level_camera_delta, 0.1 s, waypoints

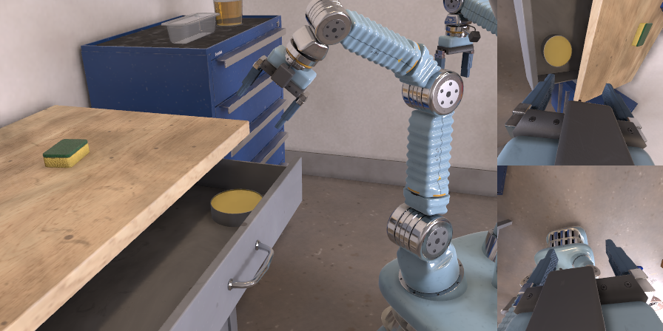R 608 415 1550, 0 100 0, 92 0 39, 94. L 12 318 1019, -57 79 23, -73 -62 29, 94. Camera 435, -2 41 91, 100 5 0

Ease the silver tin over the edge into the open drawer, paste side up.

done
